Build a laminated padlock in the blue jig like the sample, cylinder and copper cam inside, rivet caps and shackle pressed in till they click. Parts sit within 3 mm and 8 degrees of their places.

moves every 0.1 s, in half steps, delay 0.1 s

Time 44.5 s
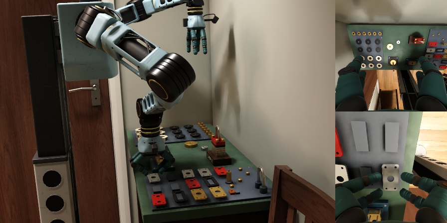C512 R482621562500600500402500481032t519476609i519524609m481524609r481476609e500534495 L525529658500600500516500401112t519566631i519434631m481434631r481566631e467487706

R500526500
R500518500
hold
hold
hold
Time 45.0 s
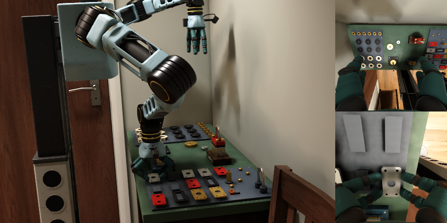C512 R482625562500600500402500481032t519476609i519524609m481524609r481476609e501535497 L525529658500600500516500401112t519566631i519434631m481434631r481566631e467487706

hold
Rt500505500i500495500m500495500r500505500
hold
Ri500495500m500495500r500505500
Rt500501500i500498499m500499499r500501499
Rt500502499i500496498m500496498r500504498
Rt500504498i500494497m500495497r500506497
R498494500i500493497m500493497
R498482502t500505497i500493496m500493496r500507496
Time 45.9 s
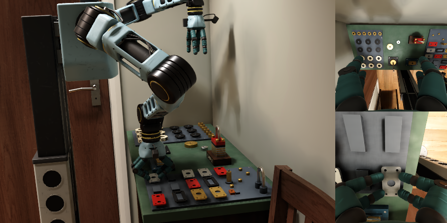C512 R482625562500600500402500481024t519480609i519520609m481520609r481480609e501535497 L525529658500600500516500401112t519566631i519434631m481434631r481566631e467487706

R500460518i500492496m500492496r500508496
R504438544500502500500t500506497i500491495
R506428576
R510428604500502500500
R512434621500502500500
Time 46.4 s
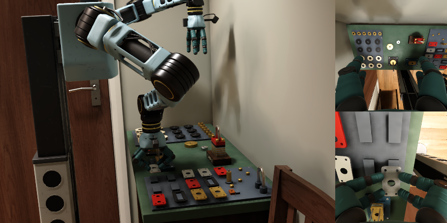C512 R483617568500600500402500481024t519480609i519520609m481520609r481480609e504534500 L525529658500600500516500401112t519566631i519434631m481434631r481566631e467487706

R513438629500504500500
R511446626
R509458616
R506476592500502500500
R504494560
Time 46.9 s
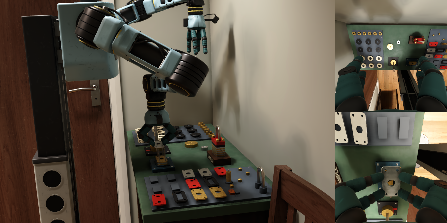C512 R486605595500600500401500483024t519480609i519520609m481520609r481480609e511536526 L525529658500600500516500401112t519566631i519434631m481434631r481566631e467487706

R502506532
R502508514
R501506504
hold
hold
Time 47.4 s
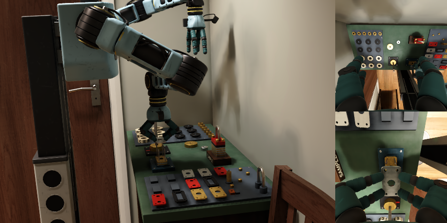C512 R487605602500600499401500484024t519480609i519520609m481520609r481480609e511537531 L525529658500600500516500401112t519566631i519434631m481434631r481566631e467487706

R498500498
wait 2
R499510494
R499520492
R501528492500498500500
R501532492
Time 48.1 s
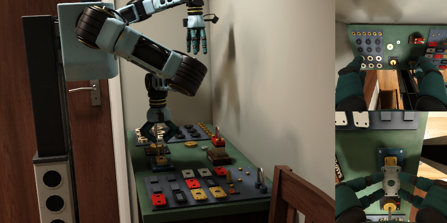C512 R487607601500600499401500484024t519480609i519520609m481520609r481480609e510538530 L525529658500600500516500401112t519566631i519434631m481434631r481566631e467487706

R499534494
R497538496
R498546498
R498552498
R498548498
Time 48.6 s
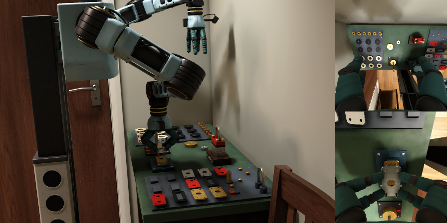C512 R487616601500600499401499483024t519480609i519520609m481520609r481480609e508541531 L525529658500600500516500401112t519566631i519434631m481434631r481566631e467487706

R500534498
R498518498
hold
R498502498
hold
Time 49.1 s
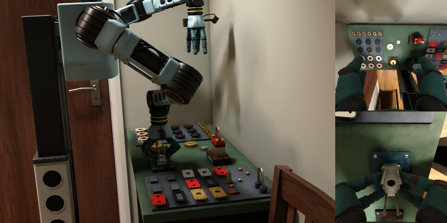C512 R487621601500600499401499483024t519480609i519520609m481520609r481480609e507543531 L525529658500600500516500401112t519566631i519434631m481434631r481566631e467487706

hold
R500500498t500503499i500495498m500495498r500504498
R500502498t500500499i500501500m500500501r500501500
R500500498t500498500i500502500m500502500r500498500
R498496498t500496500i500504500m500504500r500496500
R498484498
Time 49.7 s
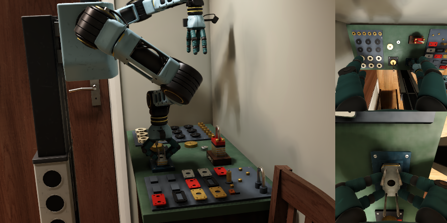C512 R487622601500600499401500483027t519479609i519522609m481521609r481479609e507543531 L525529658500600500516500401112t519566631i519434631m481434631r481566631e467487706

R498464498
R499430496
R502402488t500499500r500499500
R515398460
R526416426
